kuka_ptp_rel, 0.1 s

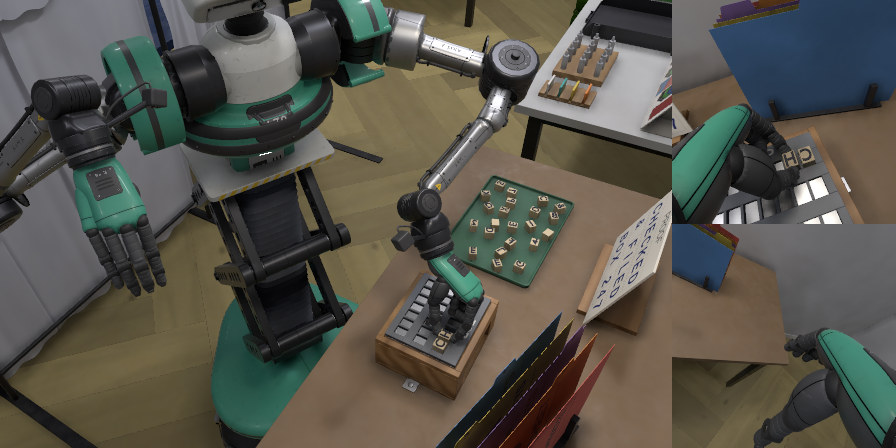R joints 23 71 24 139 80 -105 41, 351 -301 366, 1 0 -100, 100 0 1, 96, tips 15 -12 123, 21 106 124, 4 106 125, -13 107 122, -28 104 102. L joints 84 48 -101 115 29 -67 124, 526 103 100, 22 -36 -91, -86 -51 0, 7, tips 16 -31 124, 16 -60 125, 6 -45 63, -10 -42 56, -22 -41 51. Torso joints 269. Base. Camera 983 -316 954, -64 31 -70, 48 88 -5

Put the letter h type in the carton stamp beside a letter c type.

R: PTP_REL {A1 0.03, A2 0.05, A3 -0.04, A4 0.01, A5 0.03, A6 0.02, A7 0.04}
L: GRIP(0.0)
L: SET_thumb({thumb_x -1.0, thumb_y 7.0, thumb_z 2.0})
L: SET_index({index_x -1.0, index_y -6.0, index_z 2.0})
L: SET_ring({ring_x 0.0, ring_y 0.0, ring_z 1.0})
